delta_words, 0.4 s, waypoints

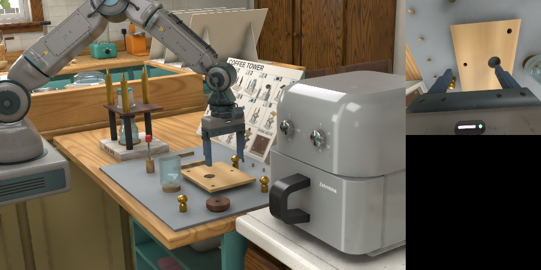R 38 463 1391, 0 100 1, -87 1 -50, 91. Base. Camera 1422, -1 27 96, 100 5 0

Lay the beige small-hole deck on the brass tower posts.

R right 2 down 41 near 2 tipaway 0 B500500500
